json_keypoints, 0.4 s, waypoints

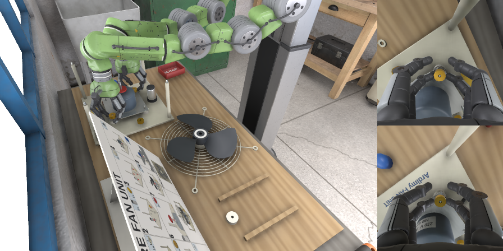R 587 -6 59, -12 -13 -98, -90 43 6, 29, tips 18 -23 147, 18 22 147, -18 20 145, -18 -20 145. L 710 161 58, 7 15 -99, 90 -44 0, 29, tips 18 23 147, 18 -22 147, -18 -19 145, -18 20 145. Base. Camera 672 859 630, -26 -67 -69, -94 35 1
{"right": {"points": [602.1, 9.4, 177.4, 609.0, -16.4, 57.9, 565.4, 4.7, 60.7], "thumb": [18.4, -22.5, 147.0], "index": [18.4, 22.0, 146.5], "middle": [-18.4, 19.6, 145.2], "ring": [-18.4, -20.2, 145.2]}, "left": {"points": [701.6, 143.0, 176.6, 732.1, 150.2, 58.2, 688.1, 171.6, 58.3], "thumb": [18.4, 22.5, 146.8], "index": [18.4, -22.5, 146.8], "middle": [-18.4, -19.2, 144.8], "ring": [-18.4, 19.7, 145.1]}, "base": [0.0, 0.0, 0.000]}

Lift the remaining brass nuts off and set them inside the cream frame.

{"right": {"points": [600.6, 2.7, 176.4, 584.0, -14.4, 57.2, 573.8, 22.2, 59.5], "thumb": [18.4, -17.4, 146.5], "index": [18.4, 18.0, 146.5], "middle": [-18.4, 22.6, 146.2], "ring": [-18.4, -18.1, 146.6]}, "left": {"points": [700.0, 145.5, 175.8, 722.6, 137.9, 57.4, 715.2, 164.3, 57.4], "thumb": [18.4, 10.7, 142.7], "index": [18.4, -6.1, 141.2], "middle": [-18.4, -7.2, 141.4], "ring": [-18.4, 7.1, 141.6]}, "base": [-0.1, 0.2, 0.001]}
